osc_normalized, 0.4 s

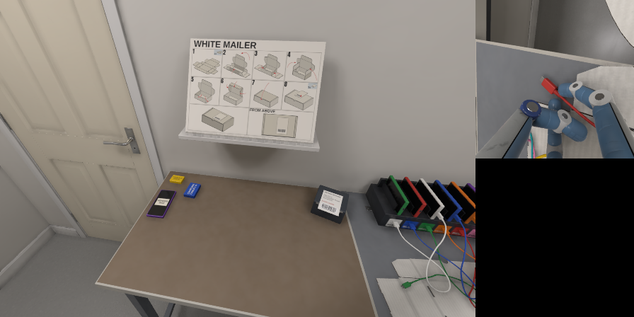R 306 -696 17, -21 -52 -83, 33 76 -56, 22, tips 0 28 102, 13 7 146, -13 7 146. Base. Camera 26 166 720, 79 13 -60, 17 -99 0

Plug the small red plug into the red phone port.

[-0.007, -0.013, 0.014, 0.000, 0.000, 0.000, 0.62, 0.000, 0.000, -0.012, 0.006, 0.024, 0.010, -0.005, 0.013, 0.008, 0.000, 0.000, 0.000]
